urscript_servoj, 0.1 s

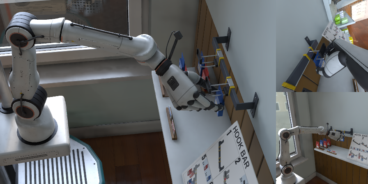R joints 18 1 100 -69 36 129, 709 -300 1016, 84 -9 -54, -10 -99 1, 32, tips 21 30 176, 21 103 178, 9 64 90, -14 61 79, -31 60 72. Torso joints 240. Base. Camera 275 -1226 2085, 12 68 -72, 98 -19 -1
servoj([0.3178, 0.0259, 1.7449, -1.2049, 0.6315, 2.2440])
rq_move(196)
set_thumb([0.021, 0.030, 0.176])
set_index([0.021, 0.103, 0.178])
set_middle([0.009, 0.064, 0.090])
set_ring([-0.014, 0.061, 0.079])
set_little([-0.031, 0.060, 0.072])
set_torso([0.240])
set_base([0.000, 0.000, 0.0000])

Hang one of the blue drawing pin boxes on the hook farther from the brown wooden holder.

servoj([0.3175, 0.0261, 1.7452, -1.2066, 0.6317, 2.2449])
rq_move(193)
set_thumb([0.021, 0.028, 0.176])
set_index([0.021, 0.104, 0.178])
set_ring([-0.014, 0.061, 0.080])
set_little([-0.030, 0.059, 0.072])
